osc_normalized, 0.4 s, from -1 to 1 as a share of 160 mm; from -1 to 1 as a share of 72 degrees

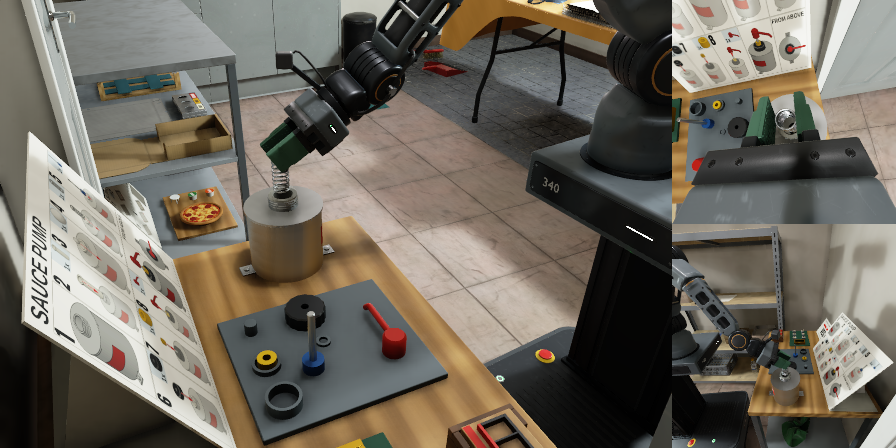R 607 -207 200, 84 -11 -54, -13 -99 0, 25. Camera 911 534 577, -40 -74 -54, -87 49 -2

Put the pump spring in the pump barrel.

[0.000, -0.001, -0.045, 0.000, 0.000, 0.000, 0.59]
